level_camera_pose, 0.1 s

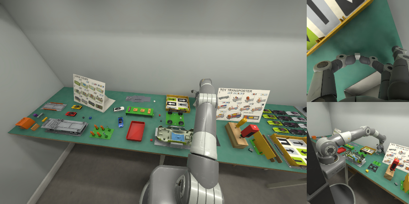R 463 788 742, 5 100 5, 72 -8 69, 9, tips 0 -18 158, 30 104 172, 0 14 160, -30 103 173. Base. Camera 810, 0 71 70, 100 0 0
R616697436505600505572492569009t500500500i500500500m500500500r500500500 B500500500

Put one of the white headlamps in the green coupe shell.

R616689435505600505572492569000t500504498i500493503m500494497r500505497
